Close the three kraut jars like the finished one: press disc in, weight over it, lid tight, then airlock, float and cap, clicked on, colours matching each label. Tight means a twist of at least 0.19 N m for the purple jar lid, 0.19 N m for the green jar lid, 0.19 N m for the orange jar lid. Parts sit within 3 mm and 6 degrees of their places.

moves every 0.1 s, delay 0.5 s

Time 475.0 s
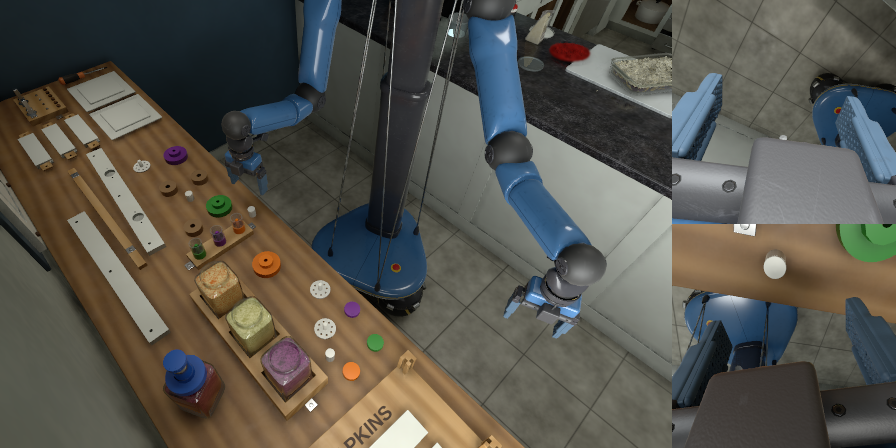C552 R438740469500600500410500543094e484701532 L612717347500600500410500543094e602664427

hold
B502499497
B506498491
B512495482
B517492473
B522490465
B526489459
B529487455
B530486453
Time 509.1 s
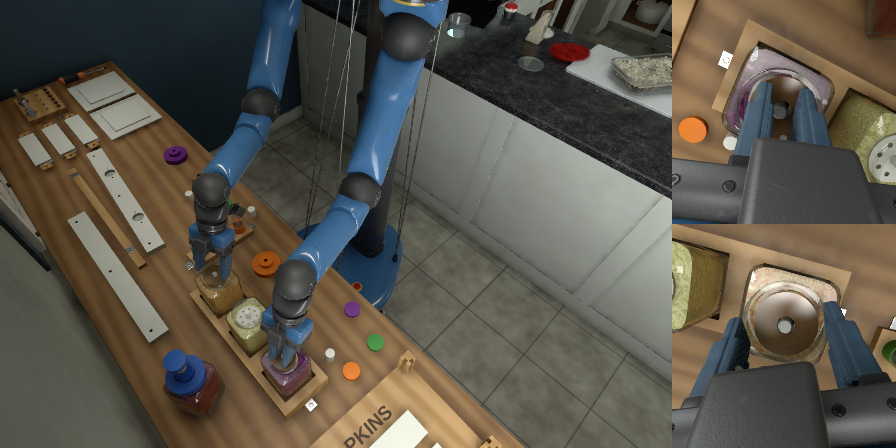C552 R429725382487594469408499538061e454673479 L475726329482594471414500552013e519688417

hold
hold
hold
hold
hold
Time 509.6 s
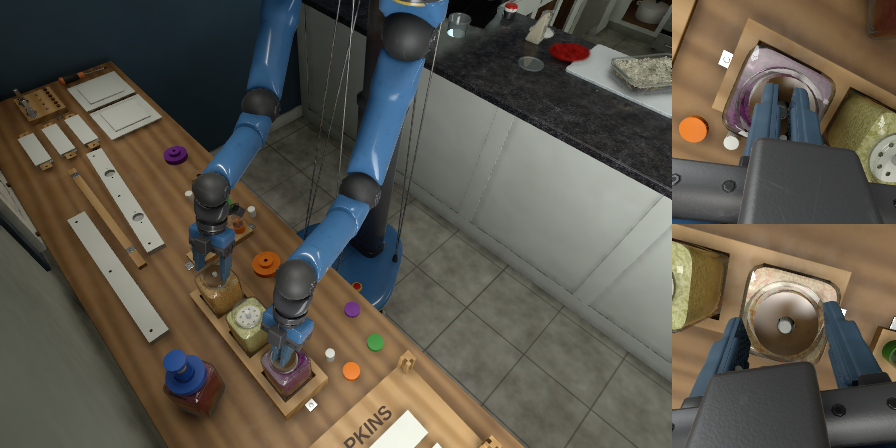C552 R429725382487594469408499538061e454673479 L476726329482594471414500552011e519688417

hold
R503489504 L500491500
R507481509500497500500 L500482500
R514487519503486499500 L500480500
R521497529506473498500 L501485501
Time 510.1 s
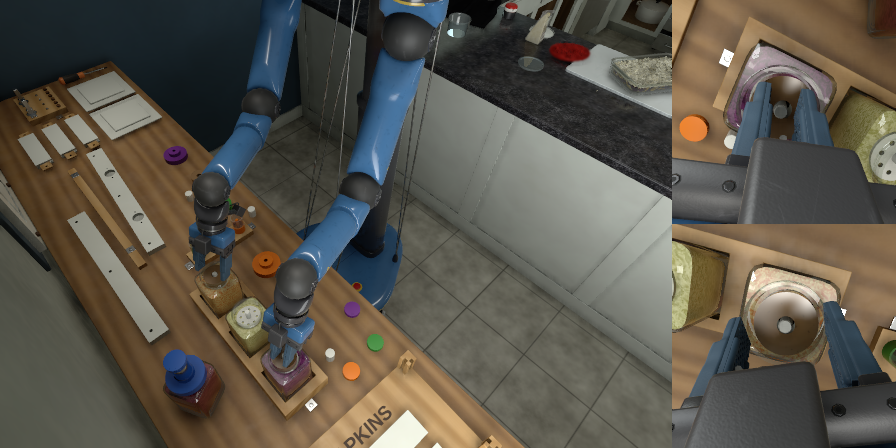C552 R429725382487594469408499538061e454673479 L476726330482594471414500552022e519688417

R525506534508466499500 L501491501
R527513535509463500500 L500497500
R525523531510462501500
R521532527510461502500
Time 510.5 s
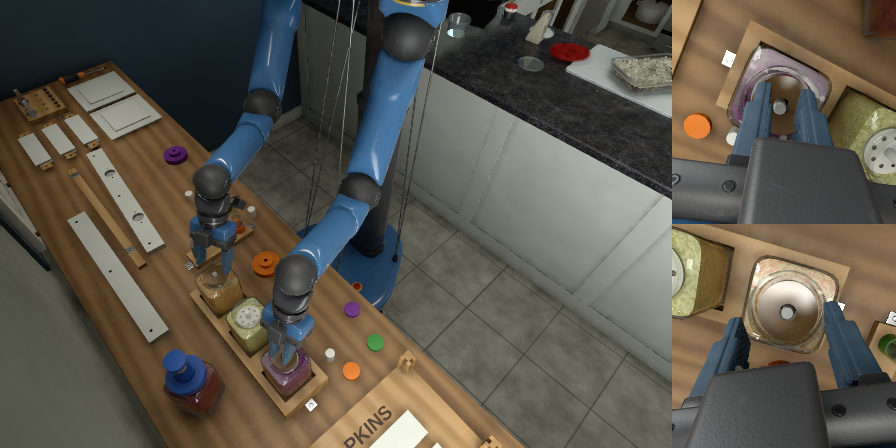C552 R432720385488594469406500533061e455675480 L476721329482594471414500552022e519687417

R518538523509461504500
R516541520508462505500
R514541519507462506500
R513539518506465506500
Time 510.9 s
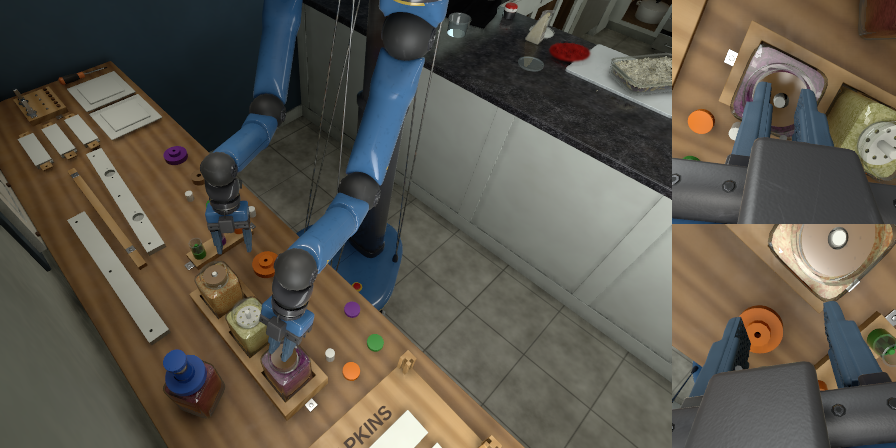C552 R442723400503598478402499482061e457684488 L476718330482594471414500552022e518687416

R510533513504475504500
R507524508501486502500
R503512504500495501500
hold
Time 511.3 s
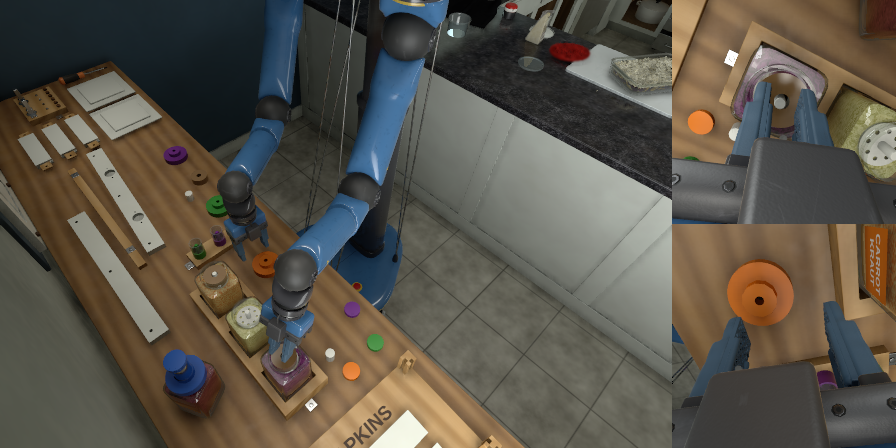C552 R450741409505600494429500430061e460687491 L476718329482594471414500552022e518687416

hold
hold
R500507501
R501514501
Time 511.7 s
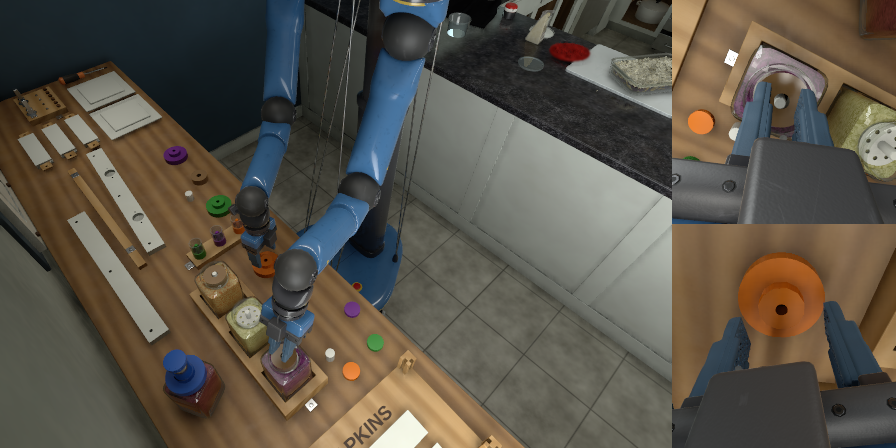C552 R454754415500600500455500411061e463690494 L476718329482594471414500552022e518687416

R501513500
R500510500
R500508500
R500506500
hold
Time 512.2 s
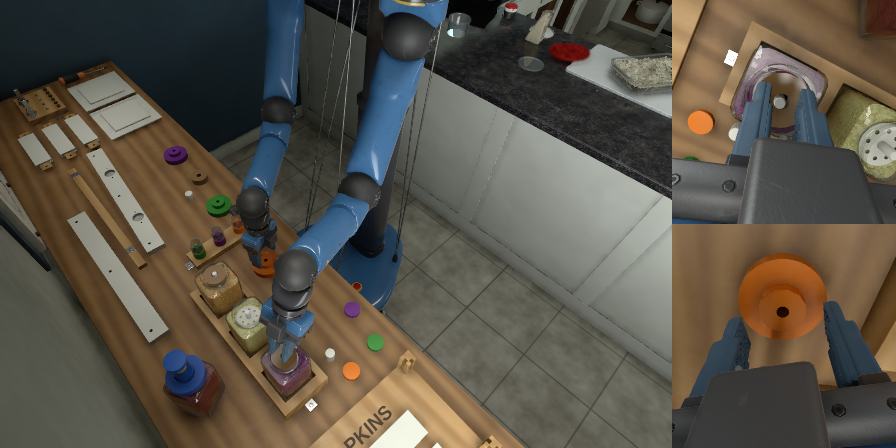C552 R454756415500600500455500411061e463689494 L476718329482594471414500552022e518687416

hold
R500500500500500500465
hold
hold
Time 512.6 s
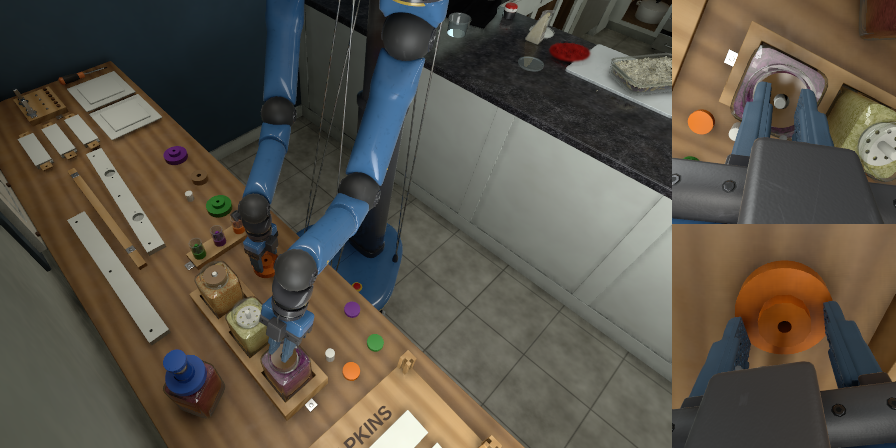C552 R454760415500600500455500411061e463689493 L476718329482594471414500552022e518687416

hold
hold
hold
hold
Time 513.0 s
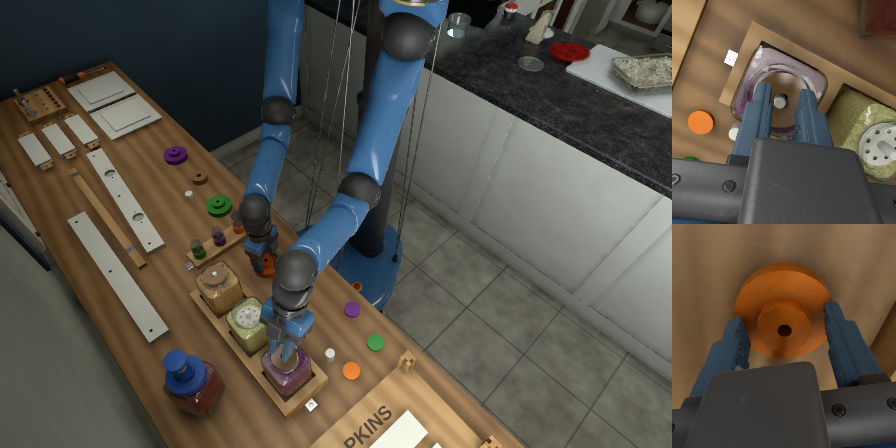C552 R454761415500600500455500411061e463689493 L476718329482594471414500552022e518687416

hold
hold
hold
R500490500
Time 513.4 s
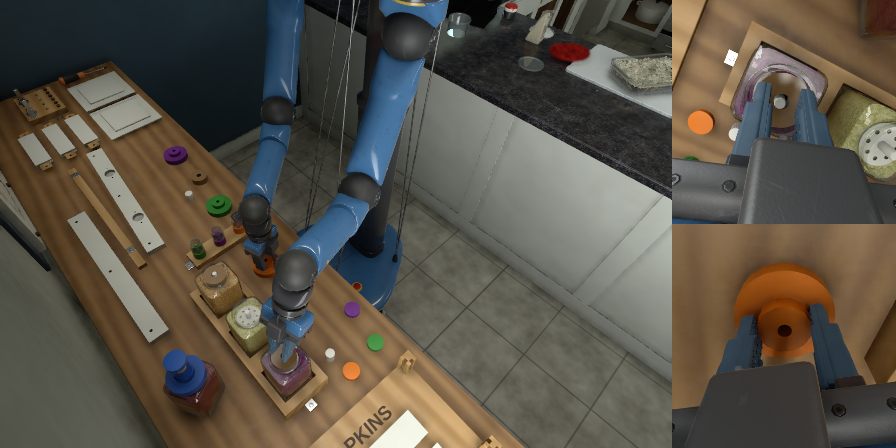C552 R454761415500600500455500411040e463689493 L476718329482594471414500552022e518687416

R500479500
R500469501
R501461501
R501458501
R500460500
R500469500
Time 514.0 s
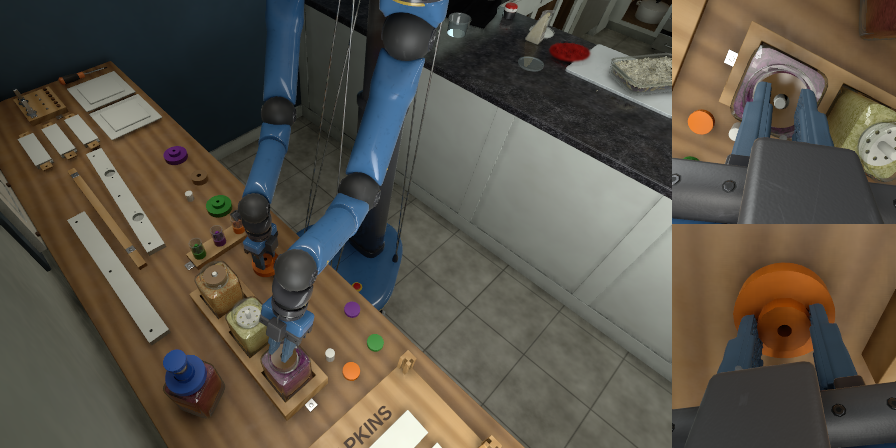C552 R454758414500600500455500411040e463689493 L476718329482594471414500552022e518687416

R500479500
R500490500
hold
hold
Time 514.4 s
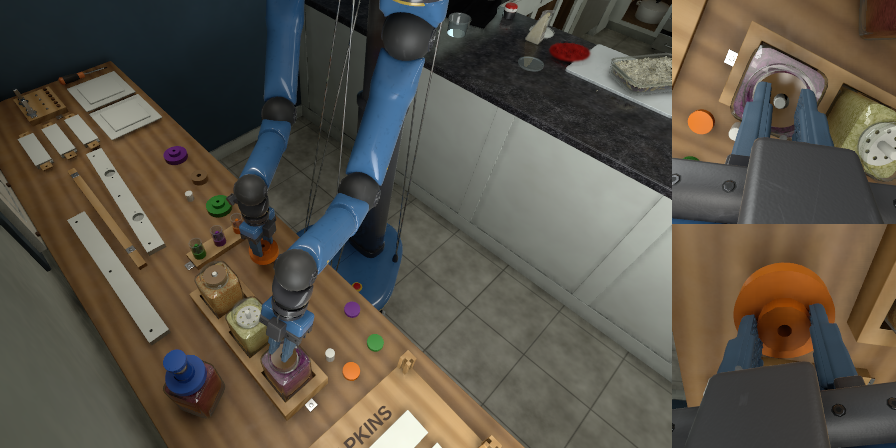C552 R454741415500600500455500411040e464690494 L476718329482594471414500552022e518687416

B500499500
B500493500
B500483500
B500470501
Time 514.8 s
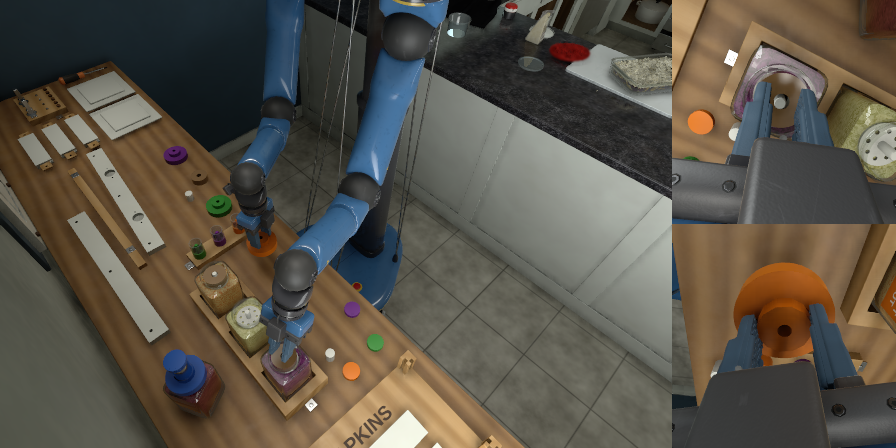C552 R454734415500600500455500411040e463689493 L476718329482594471414500552022e518687416

L496497504499500499500 B500459501
B501450501
B501444501
B500440501
B500439502
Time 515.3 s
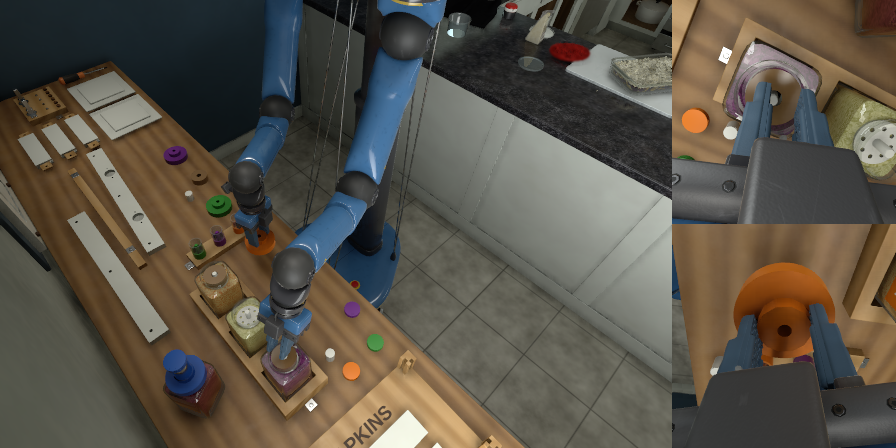C552 R451734418500600501455501411040e459689498 L472719333482594472414499551022e514687421

B501440502
B501444502
B500449501
B500457501
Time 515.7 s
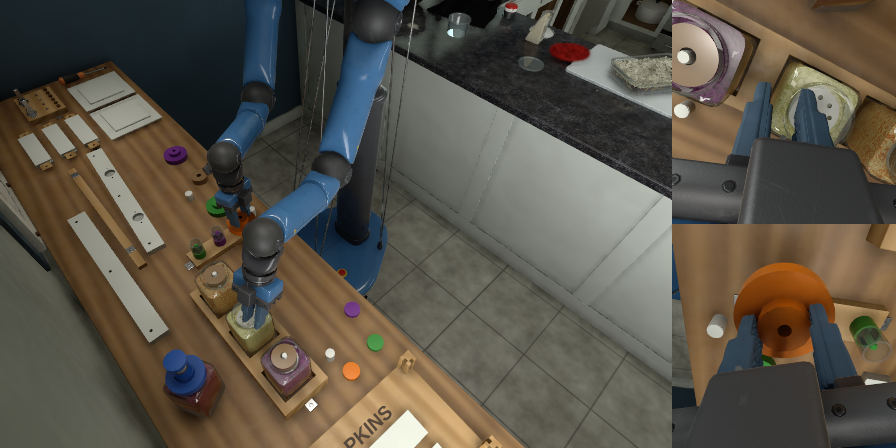C552 R435734435500600500455500411040e447689510 L457718350483594471414500551022e502687434

B500467500
B500479500
B500491500
hold
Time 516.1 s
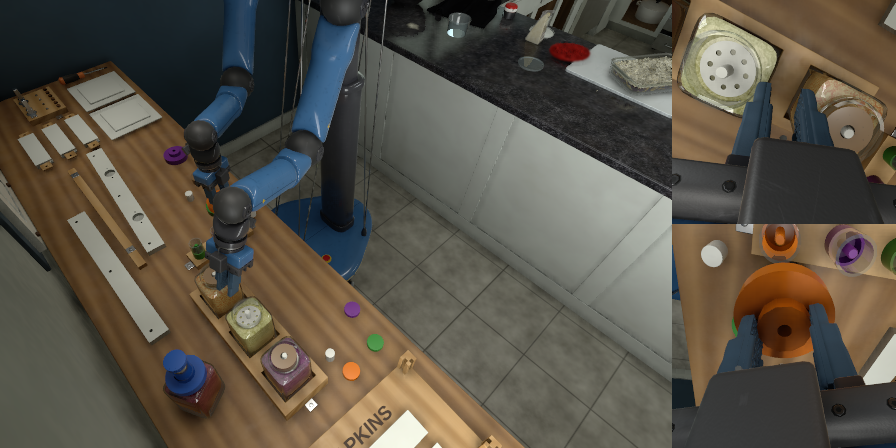C552 R416734456500600500456500410040e425689534 L438718371483594470414500551022e480687457

hold
hold
hold
hold
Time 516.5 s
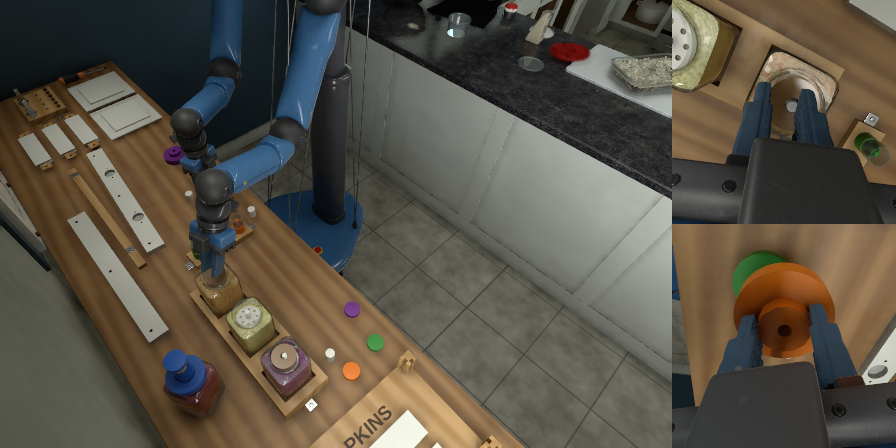C552 R408734464501600500456500410040e418689541 L431718379483594470414501551022e473687465

hold
L500499501
hold
hold
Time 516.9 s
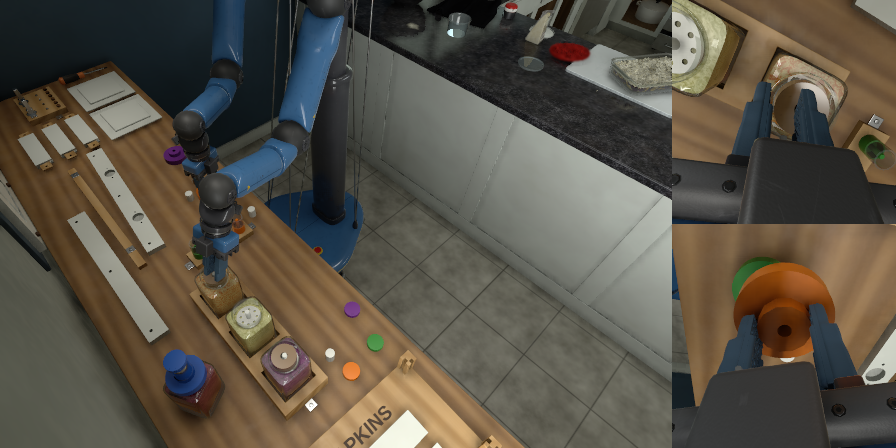C552 R410734462500600501456500410040e418689541 L433719377483594471414500551022e473687465

R492500509 L495501511501500500540
R481500520 L487502526501500499500
R471501532 L480504541502499498500
R464501539 L476505551503499498500
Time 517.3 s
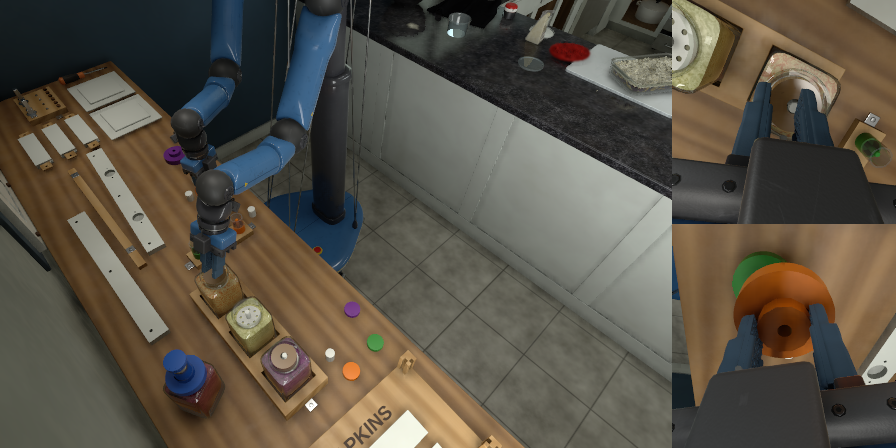C552 R409734463500600500456500410040e418689541 L431718378483594470414500551022e473687465

R460502543499500501500 L474508555503499498500
R460502543498500501500 L474510555503499498500
R461502542498500502500 L475512554503499499500
R460502542497500503500 L475513554504499499500
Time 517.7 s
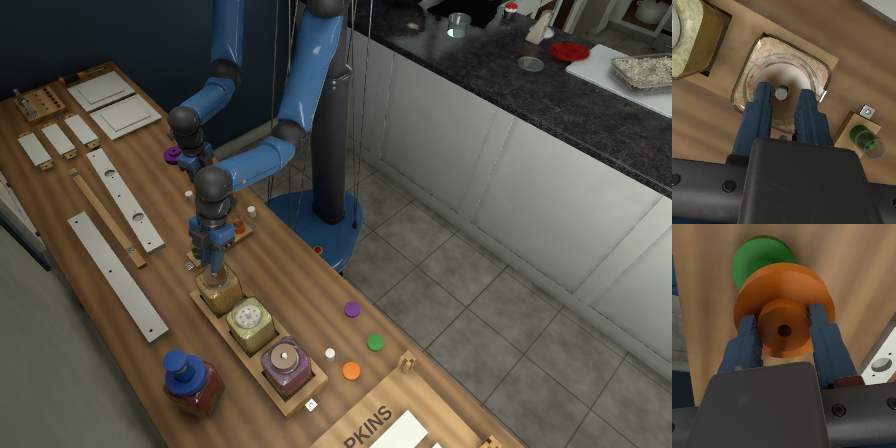C552 R402734470500600500456500410040e415693548 L427720388484595472413500550026e472690471

R460502543 L475513554504499498500
R460502543499500502500 L474512554504499498500
R459502543499500502500 L474513554503499499500
R459502543500500502500 L474513555503499499500
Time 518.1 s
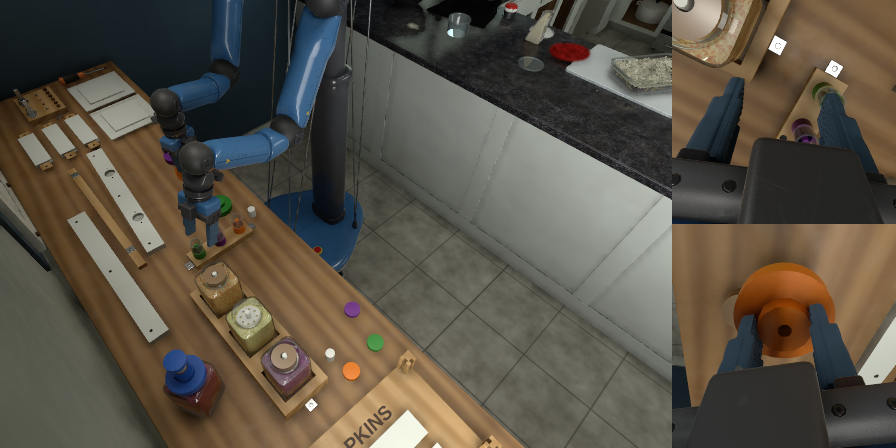C552 R386735487500600497456497410040e412699559 L416723410487596476413501549062e470696481

R460502543501500502500 L474513555504499498500
R460502543 L475513554504499498500
R459502542502500501500 L475513553504500499500
R459502542503500500500 L474512554504500499500
